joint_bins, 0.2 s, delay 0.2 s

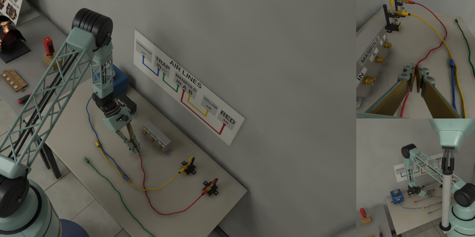R joints -21 68 114 109 -47 2, 642 -15 863, 1 -74 -68, -100 -1 0, 4. Torso joints 332. Base. Camera 46 -584 2455, 48 29 -83, 68 -72 14

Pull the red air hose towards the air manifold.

134 130 129 121 129 132 1 128 128 128 128
